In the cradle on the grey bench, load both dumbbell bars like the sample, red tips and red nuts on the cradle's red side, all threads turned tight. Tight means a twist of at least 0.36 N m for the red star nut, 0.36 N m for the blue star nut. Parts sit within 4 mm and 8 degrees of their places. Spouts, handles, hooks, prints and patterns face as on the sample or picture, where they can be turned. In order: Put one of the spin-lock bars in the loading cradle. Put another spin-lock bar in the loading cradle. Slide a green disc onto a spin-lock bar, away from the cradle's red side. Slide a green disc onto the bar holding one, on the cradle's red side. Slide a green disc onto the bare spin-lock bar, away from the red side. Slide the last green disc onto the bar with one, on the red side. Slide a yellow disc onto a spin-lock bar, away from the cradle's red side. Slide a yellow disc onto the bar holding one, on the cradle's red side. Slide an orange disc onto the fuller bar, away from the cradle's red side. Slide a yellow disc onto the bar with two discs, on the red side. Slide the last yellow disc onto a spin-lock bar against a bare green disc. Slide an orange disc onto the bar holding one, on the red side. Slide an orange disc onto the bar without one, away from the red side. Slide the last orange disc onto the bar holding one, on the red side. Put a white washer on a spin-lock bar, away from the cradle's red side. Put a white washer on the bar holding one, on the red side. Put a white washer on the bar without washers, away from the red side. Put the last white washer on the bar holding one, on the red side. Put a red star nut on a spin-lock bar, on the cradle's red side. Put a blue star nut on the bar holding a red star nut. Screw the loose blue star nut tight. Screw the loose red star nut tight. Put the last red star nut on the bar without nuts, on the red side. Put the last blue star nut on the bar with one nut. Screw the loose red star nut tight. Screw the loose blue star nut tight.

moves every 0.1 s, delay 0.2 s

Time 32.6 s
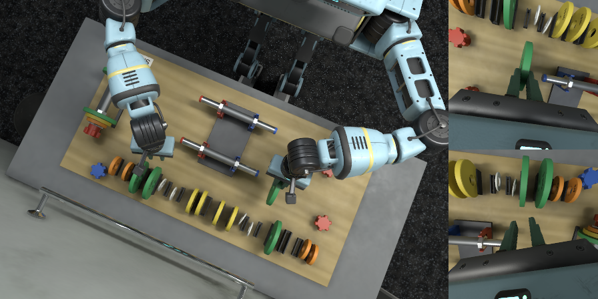C583 R441754273491597479402495520023e432696360 L534754258487594470408500540013e618702285

R479502486496512499500 L489508514e490501499
R491504492498506500500 L495503507e495499500
R498501497 L498499503
hold
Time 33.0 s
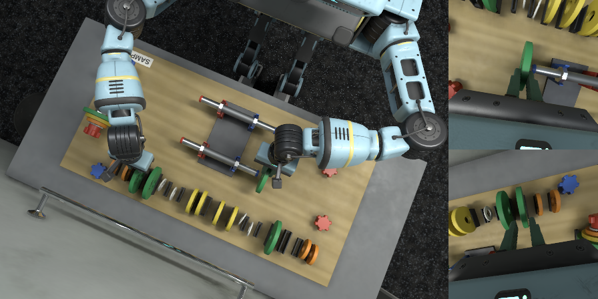C583 R430755266489596476408500540023e435700357 L528759264487594470408500540013e612702284

L500497500
L500497500499500501500
hold
hold
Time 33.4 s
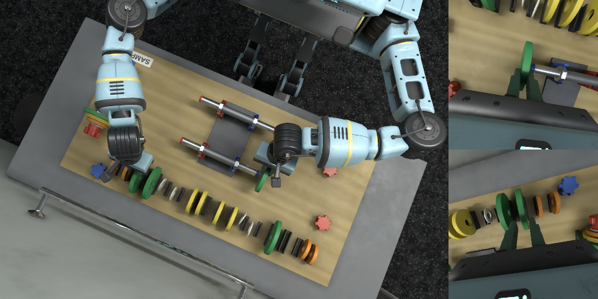C583 R430755266489596475408500540023e435700357 L528759264486594470408499540013e613702284

hold
R499504499 L496498502499500500500
R498510497500500499500 L492498503
R497518495 L491498504
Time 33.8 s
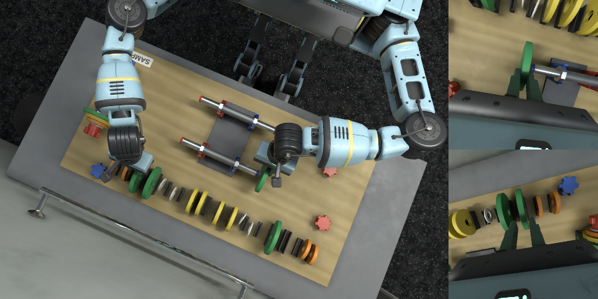C583 R430756266489596475408500540023e435700357 L528760265486594469408499540013e612702284

R497522494 L490497505
R499517496 L486497507499501500500
R499510498500500500477 L482497509
R499504499 L480497510
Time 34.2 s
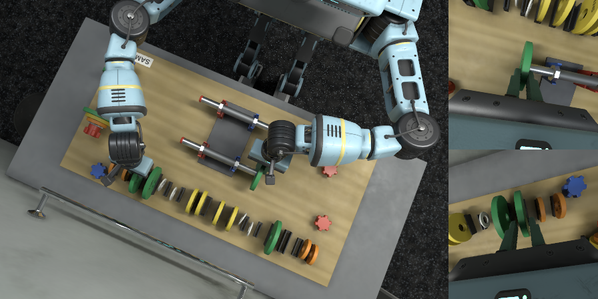C583 R429764264490596475408501540023e436705354 L523760267486594469408500540013e607702284

L480497510
L480497509e480498502
L482498508e481496503
L487498506e487498502
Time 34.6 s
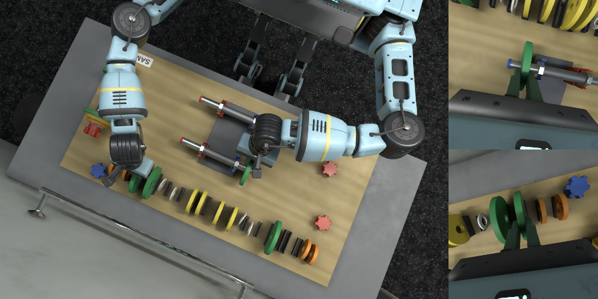C583 R429765263490596475408501540013e436705354 L514760271486594469409500541013e598702284

L494497504e493500501
L498497501e496498501
Le499497501
hold
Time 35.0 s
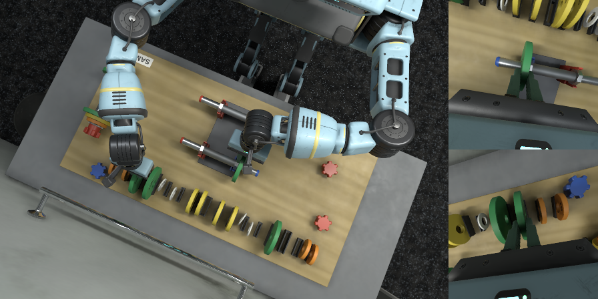C583 R429765263490596476408500540013e436705354 L510760272486594469409500541013e594702285

hold
hold
hold
L500500500500500500510
L500500500500500500507
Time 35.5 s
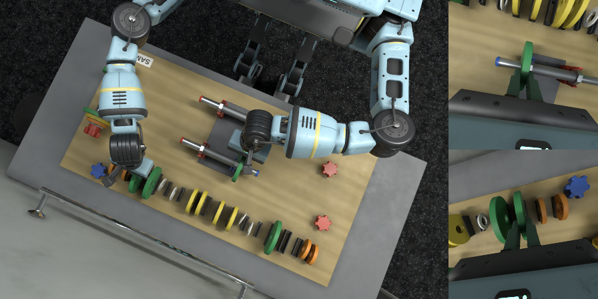C583 R429765263490596475408501540013e436706354 L510759272486594469409500541013e594702285

L500501501
hold
R500498500 L501497501
R500494500 L502490503
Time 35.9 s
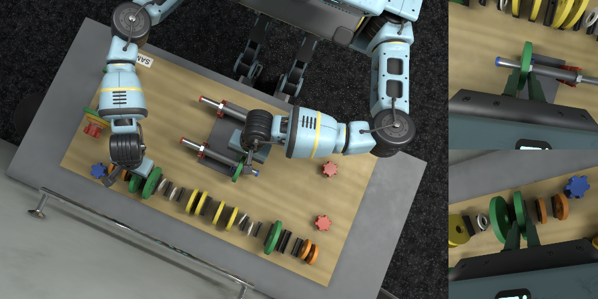C583 R429765263490596475408501540013e436706354 L510759272486594469409500541020e594702285

R501486502e501489502 L504481502
R503476506 L507474498
R507474514 L512476486501500500503
R512481526498500501500 L517489468502500499500
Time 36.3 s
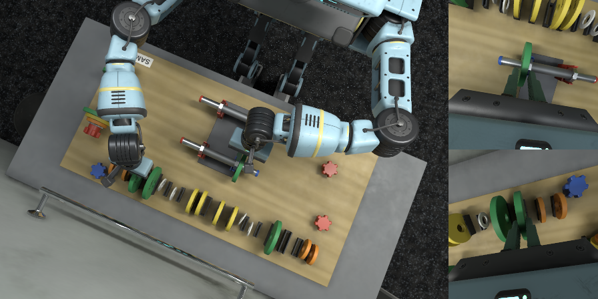C583 R429760264490597476408501540013e436702355 L511752272486594469409500541020e596698286

R516487533498500501500 L520499456
R519491534498500501500 L521503454501500499500e514507497
R522495533498500501500 L521503454501500499500e511506498
R526498530498500501500 L522503454501499499500e507507498
